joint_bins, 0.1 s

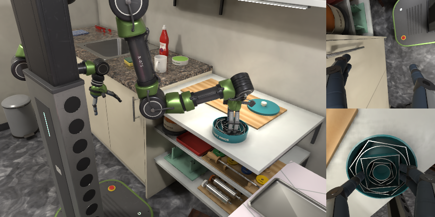R joints 43 5 104 40 -99 108, 431 -457 905, 0 -1 -100, -78 -63 0, 73, tips 0 -43 145, 12 47 146, -12 47 147. L joints -17 -40 127 0 -107 0, 214 179 825, 34 -10 -94, -89 28 -35, 126, tips 0 75 145, 12 -74 147, -12 -74 147. Torso joints 683. Base. Camera -460 -886 1526, 63 59 -50, 70 -72 2

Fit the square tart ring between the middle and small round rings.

128 128 128 128 128 128 117 128 128 128 128 128 128 128 128 128 128 128 128 128 128 128 255 128 128 128 128 128 128 128 128 128 128 128 128 128
